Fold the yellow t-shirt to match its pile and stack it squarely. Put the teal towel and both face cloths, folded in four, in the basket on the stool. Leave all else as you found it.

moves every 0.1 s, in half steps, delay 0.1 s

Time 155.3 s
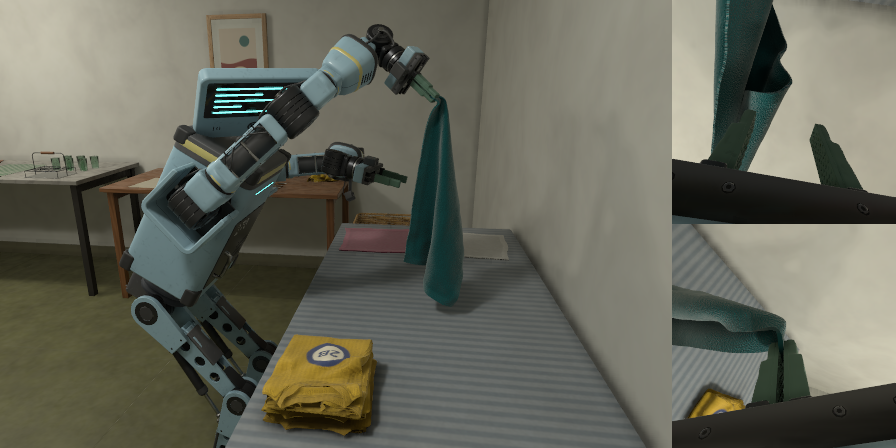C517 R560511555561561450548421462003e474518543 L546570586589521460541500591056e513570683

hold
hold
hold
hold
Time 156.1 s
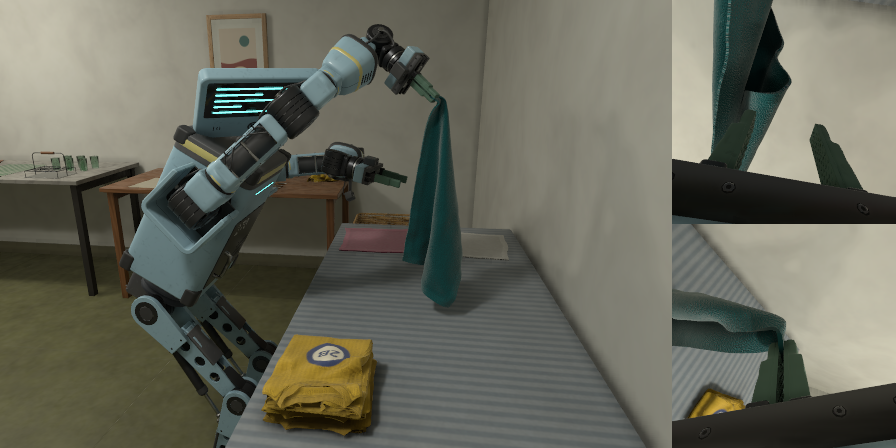C517 R560511555561561450548421462003e474518543 L546570586589521460541500591056e513570683

hold
hold
hold
hold
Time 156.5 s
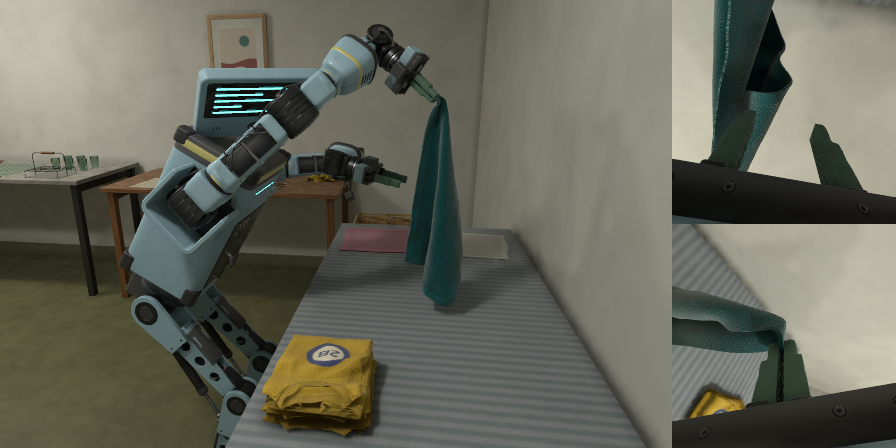C517 R560511555561561450548421462003e474518543 L546570586589521460541500591056e513570683

hold
hold
hold
hold
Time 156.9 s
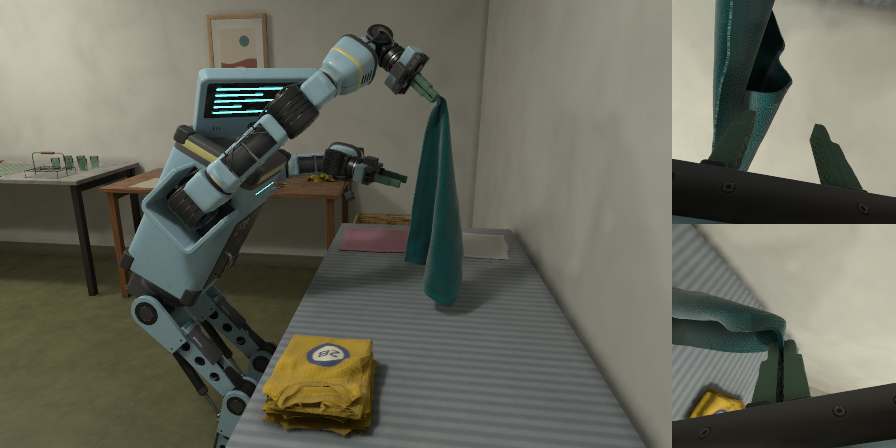C517 R560511555561561450548421462003e474518543 L546570586589521460541500591056e513570683

hold
hold
hold
hold
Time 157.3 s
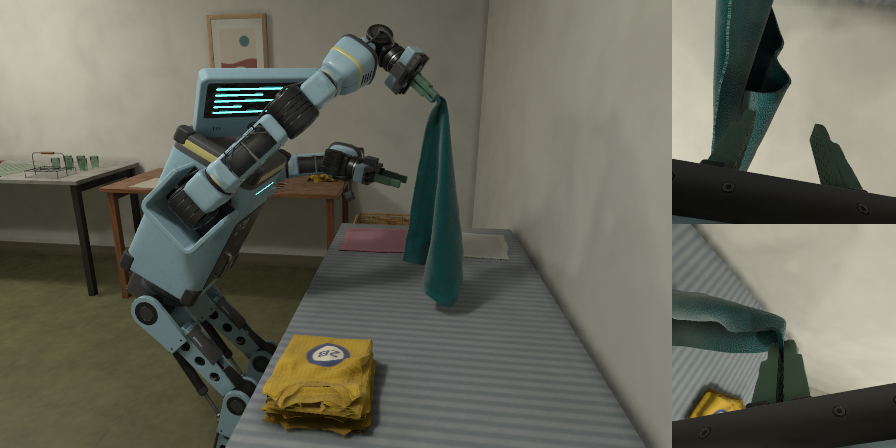C517 R560511555561561450548421462003e474518543 L546570586589521460541500591056e513570683

hold
hold
hold
hold
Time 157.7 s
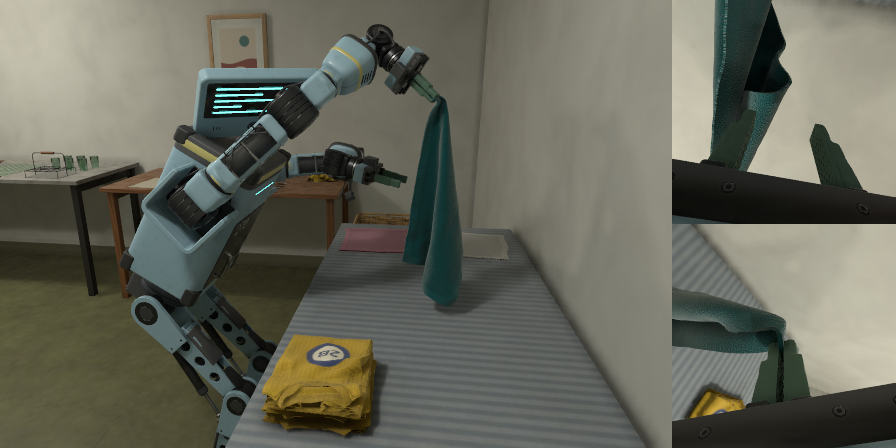C517 R560511555561561450548421462003e474518543 L546570586589521460541500591056e513570683

hold
hold
hold
hold
hold
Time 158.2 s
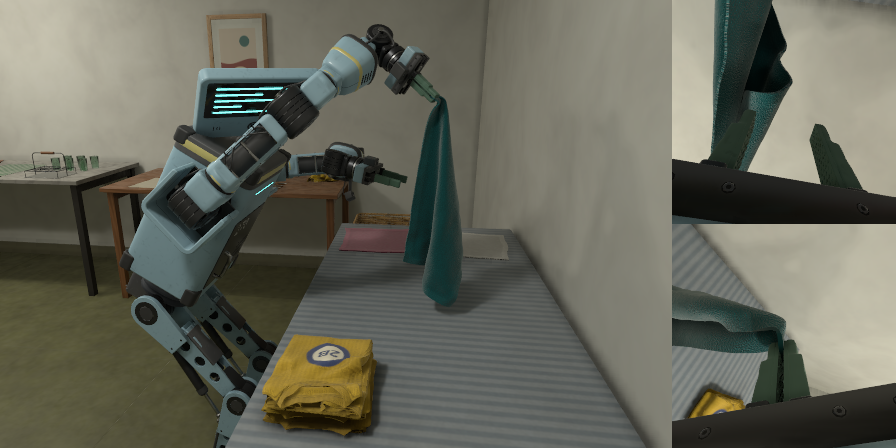C517 R560511555561561450548421462003e474518543 L546570586589521460541500591056e513570683

hold
hold
hold
hold
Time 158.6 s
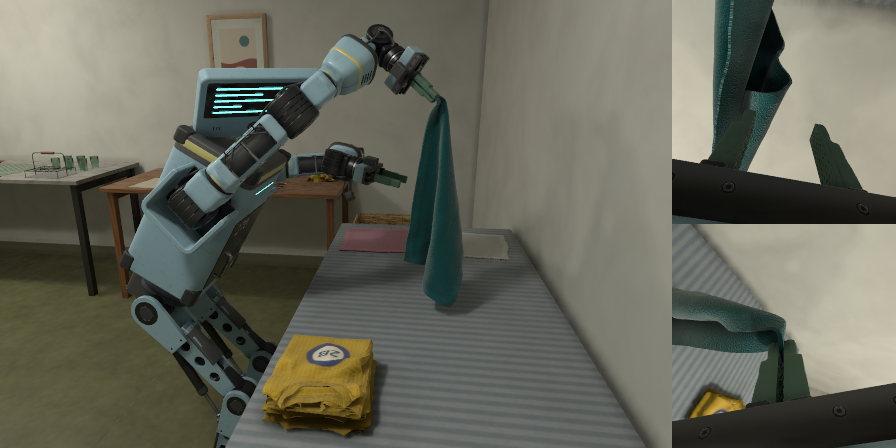C517 R560511555561561450548421462003e474518543 L546570586589521460541500591056e513570683

hold
L490514496501498501500
L481530494502496504497
L477540489503496506500
L477546487503498506500
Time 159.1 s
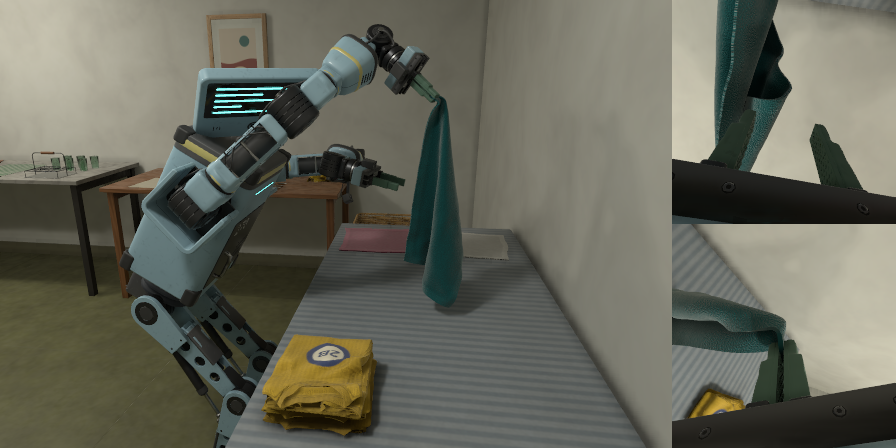C517 R560511555561561450548421461003e474518543 L544574585589523461540500592053e514572680

R500500500 L477552484502498507500e503518470
L478554482503496508497e505516469
L484556482503496508500e503508467
L490560482503496508500e503500473
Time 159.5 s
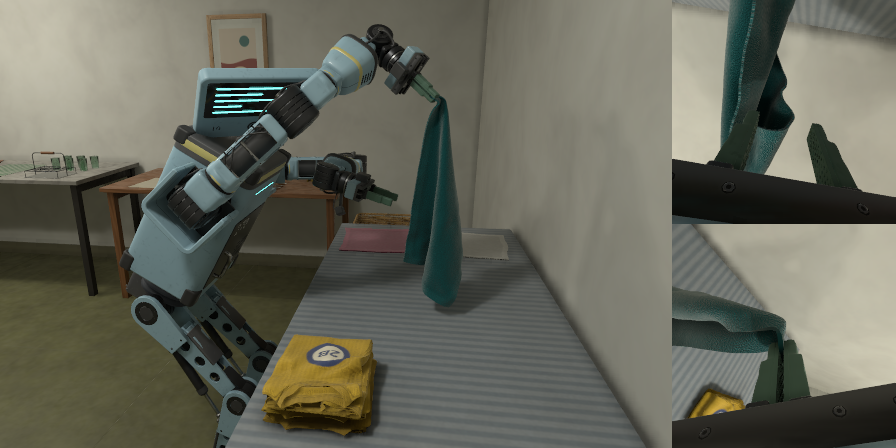C517 R560512555561561450548421461003e474518542 L539587581589529465537500593050e515576674

L497560483503496506500e502492469
L501560482503494506497e503490467
L502558477502494504500e503490465
L502558477502496504500e500496462
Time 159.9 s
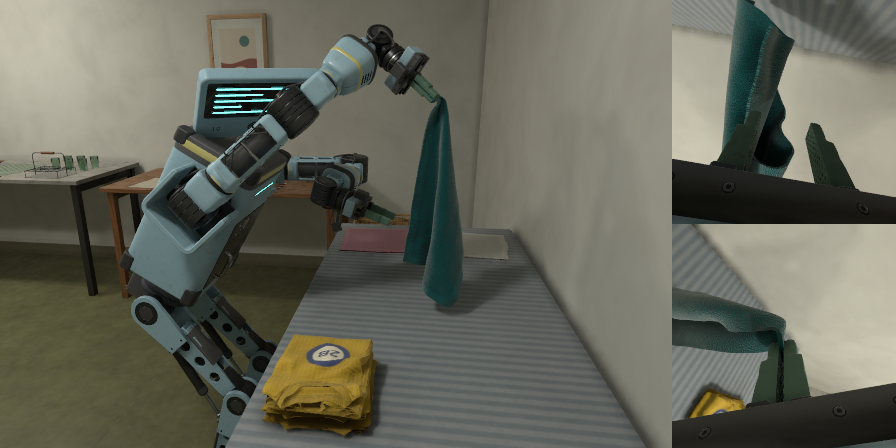C517 R560512555561561450548421462003e474518543 L538599577589533468534500594047e515574667

L503556476500496506500e500502465
L505552477502496507500e499508466
L504546479502496504500e497510465
L502538480502496504497e498508470
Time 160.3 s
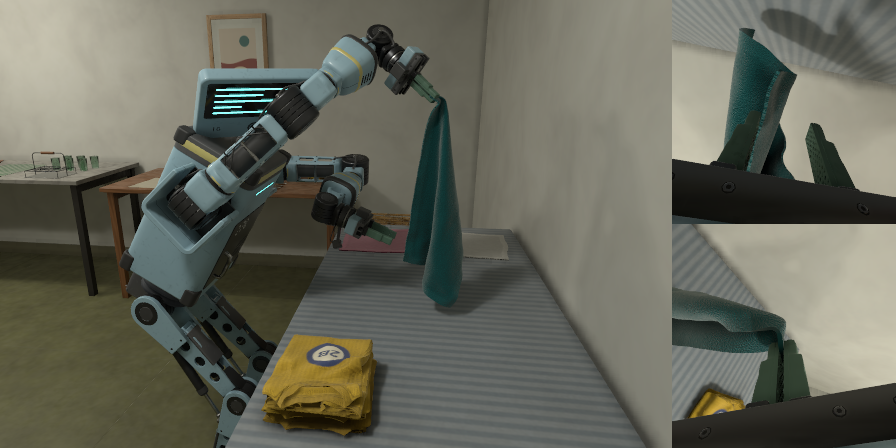C517 R560511555561561450548421462003e474518542 L539610572589536472531500595047e515575659

L500524489e500506486
L500508497
hold
hold
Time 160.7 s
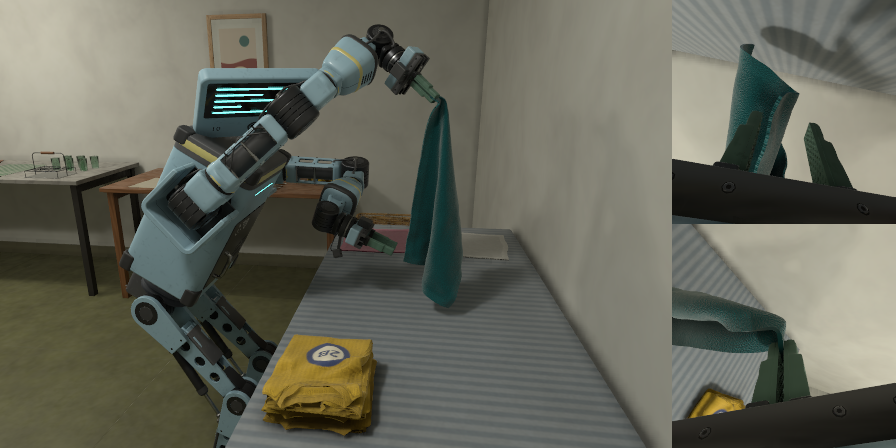C517 R560512555561561450548421461003e474518542 L539615570589538473529500596044e515576657

hold
hold
hold
hold
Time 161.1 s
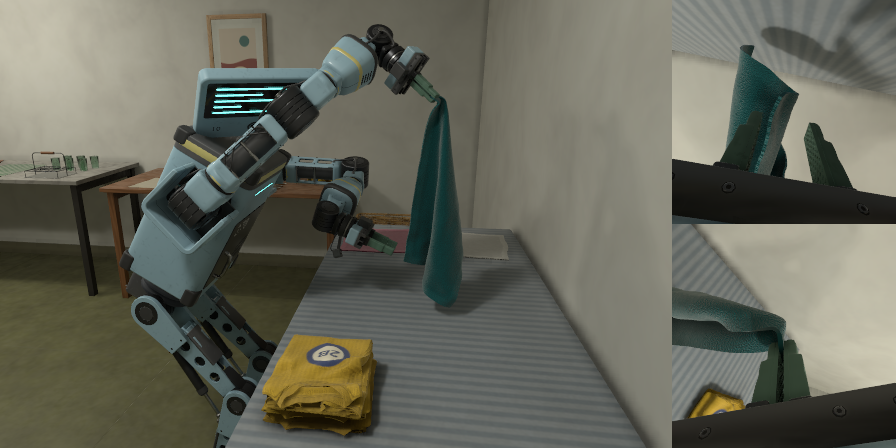C517 R560512555561561450548421462003e474518542 L539615570589538473529500596044e515576657

hold
L514506497500500500497
L529512492e500496497
L535514489500500500496e500494494
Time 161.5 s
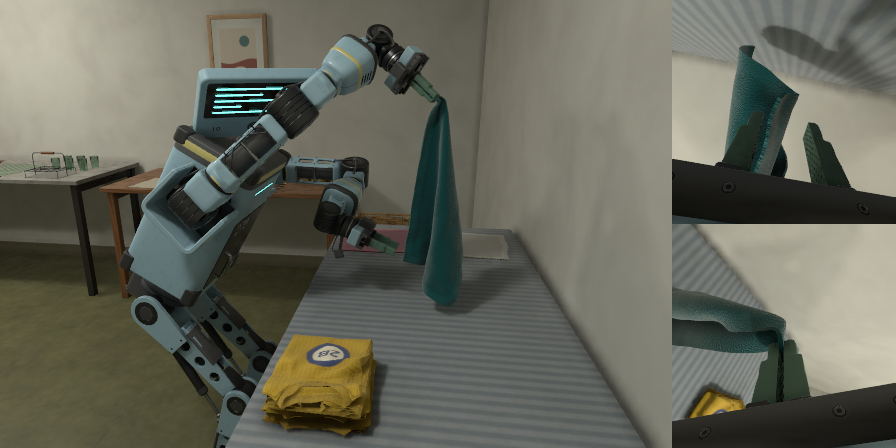C517 R560512555561561450548421462003e474518542 L542616569589538473529500596041e515576656

L534514488500500500493e500496494
L532514489e500498494
L531512493e500498497
L520508497e500498497
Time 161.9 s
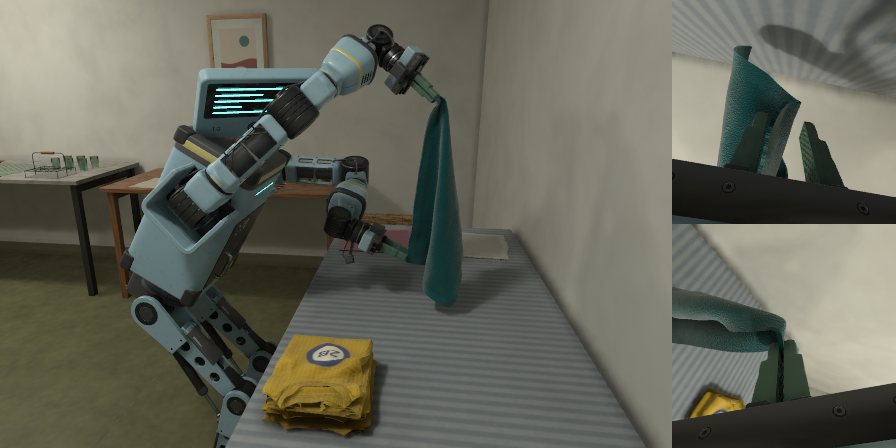C517 R560512555561561450548421462003e474518543 L550619567589538473529500596034e515575655

hold
hold
L499498499500500500489
L500500500
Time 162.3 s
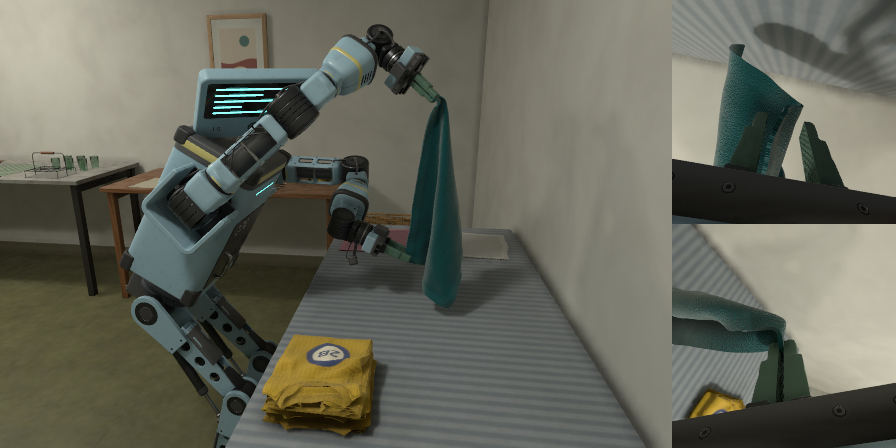C517 R560512555561561450548421462003e474518543 L550619567589538473529500596027e515575655

L500500500
hold
L500500500500500500489
hold
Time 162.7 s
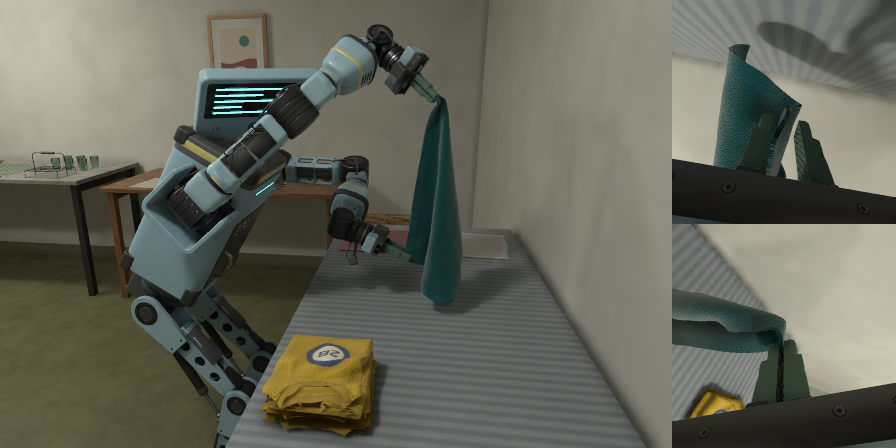C517 R560512555561561450548421462003e474518543 L550619567589538473529500596012e515575655

L500500500500500500488
hold
hold
hold
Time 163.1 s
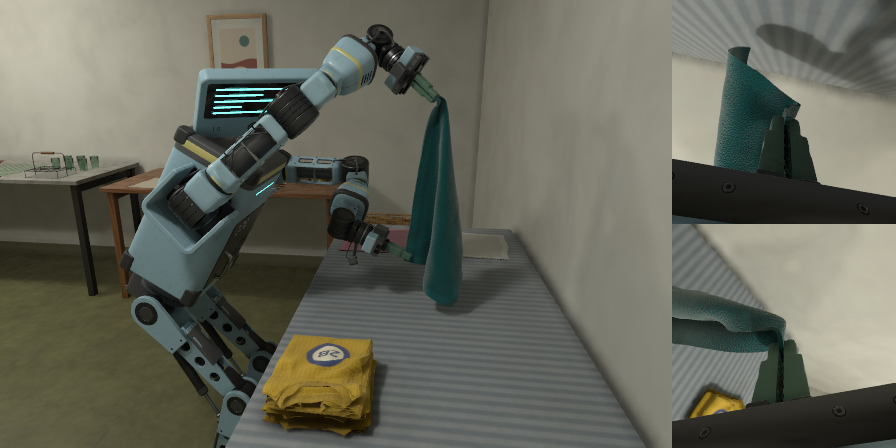C517 R560512555561561450548421462003e474518543 L550619567589538473529500596003e515575655

hold
hold
hold
hold
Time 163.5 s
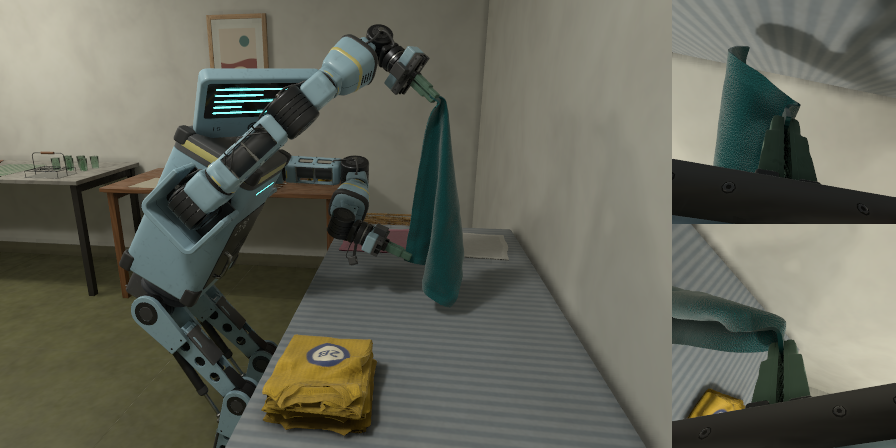C517 R560512555561561450548421462003e474518543 L550619567589538473529500596003e515575655

hold
hold
hold
hold
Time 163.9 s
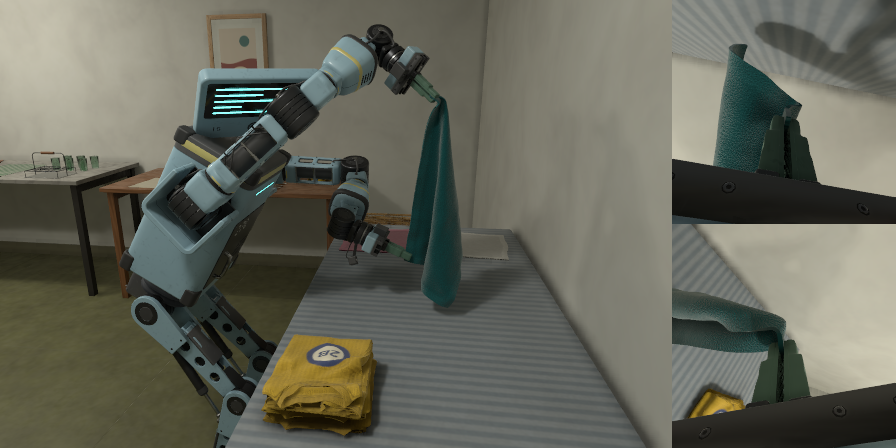C517 R560512555561561450548421462003e474518543 L550619567589538473529500596003e515575655

hold
hold
hold
hold
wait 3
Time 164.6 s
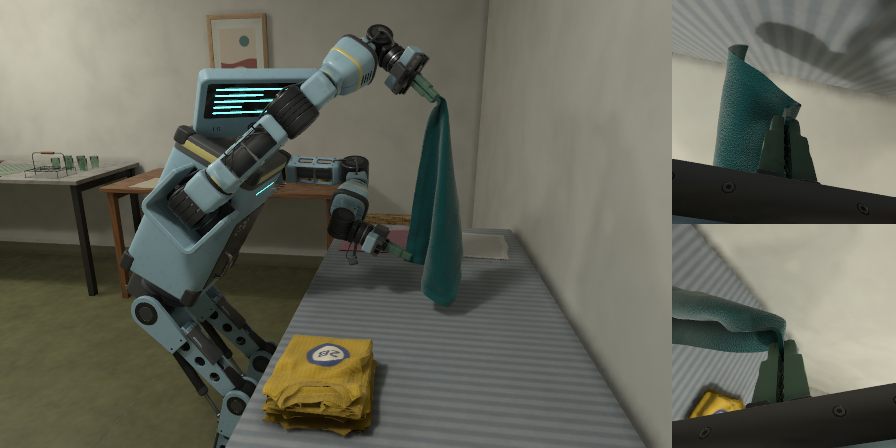C517 R560512555561561450548421462003e474518543 L550619567589538473529500596003e515575655

R497504494501498501500 L499492507506504500500
R494508489501496501500 L498484511513508501500
R491510486501494501500 L498480514516510504500
R490510485503494503500 L496478516517510505500
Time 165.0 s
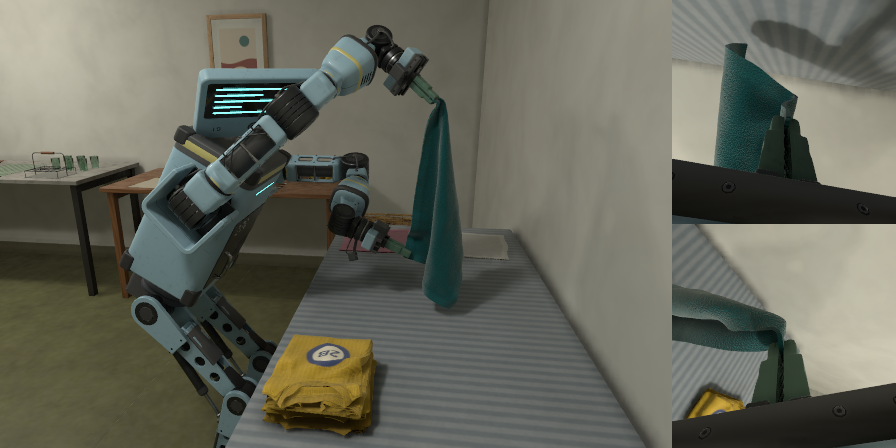C517 R559513553562562452550422463003e474518537 L550617569587541472534493594003e515571658

R490512485503494503500 L498476520520510505500
R490514485501494501500 L496476521521512504500
R491516483503494503500 L498474523523512505500
R492518482503494503500 L499472524523512505500
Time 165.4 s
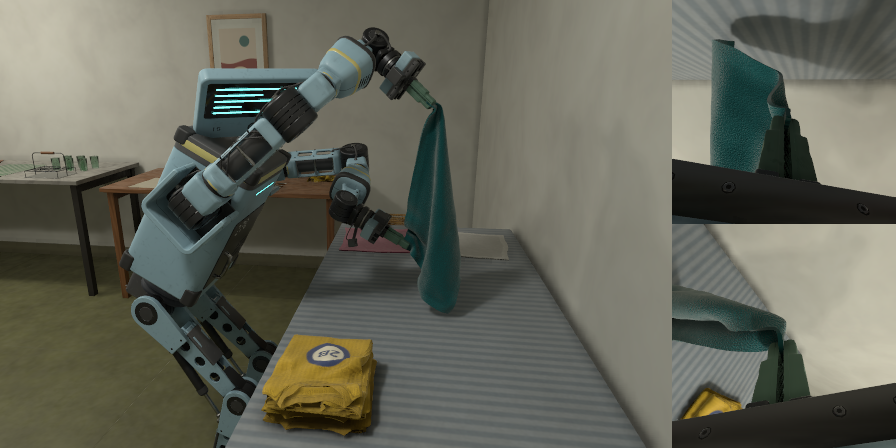C517 R557516550563564456553423464003e473519527 L549611574583548472542480589003e515563663

R492520482504494501500 L499470527523512505500e492452526
R491520480504494501500 L500470530523514505500e490450529
R489522479503494503500 L500470530523514505500
R492526479503494503500 L501470531523516508500
